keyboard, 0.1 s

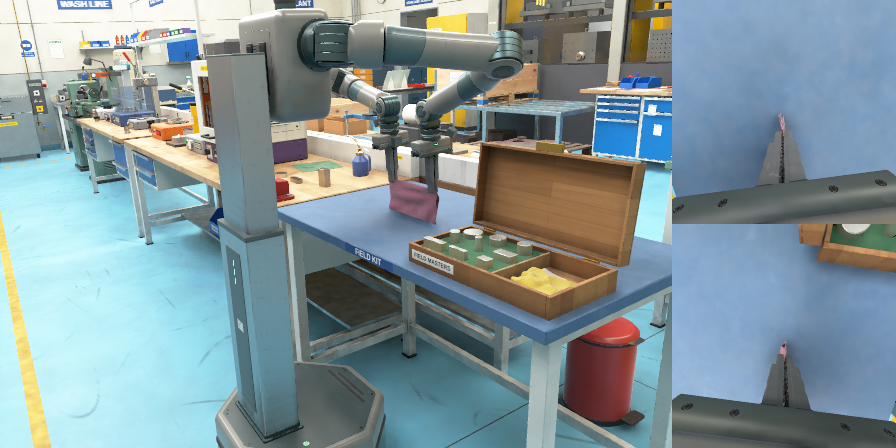R 293 446 1770, 4 100 3, -84 5 -55, 3. L 182 446 1951, 5 100 3, 84 -5 54, 3. Base. Camera 566, -2 30 96, 100 5 0

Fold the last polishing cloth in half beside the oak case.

R> a6 f5 s5 i1 l1 z2 L> a6 f5 s4 i1 l1 z2
